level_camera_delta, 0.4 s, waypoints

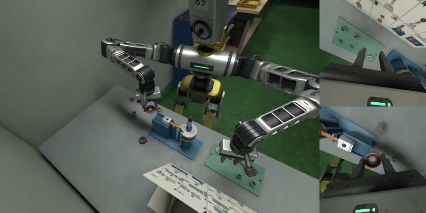R -79 570 495, 0 100 0, -99 0 -11, 46. L 245 606 235, 0 100 1, -97 0 25, 39. Base. Camera 764, -4 75 66, 100 5 0

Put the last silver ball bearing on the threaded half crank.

R615433442500495500490 L522527476499499500500 B500500500
